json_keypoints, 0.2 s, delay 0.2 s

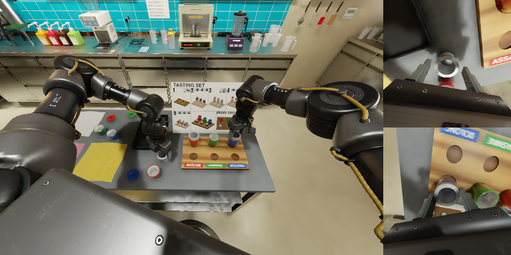R 612 -41 98, 0 0 -100, -71 70 0, 56. L 400 284 60, -1 0 -100, -21 -98 0, 76. Base. Head 20 49. Camera 124 27 654, 62 23 -75, 34 -94 0
{"right": {"points": [612.3, -41.0, 218.0, 639.6, -68.1, 98.1, 585.3, -14.4, 97.9]}, "left": {"points": [400.6, 283.4, 180.3, 389.7, 236.8, 60.4, 409.8, 330.2, 60.3]}, "base": [0.0, 0.0, 0.000], "head": [0.349, 0.851]}

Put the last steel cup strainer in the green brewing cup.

{"right": {"points": [611.9, -41.2, 212.3, 638.2, -67.0, 92.4, 586.4, -15.8, 92.1]}, "left": {"points": [400.8, 283.6, 173.2, 390.1, 236.9, 53.2, 410.1, 330.3, 53.1]}}
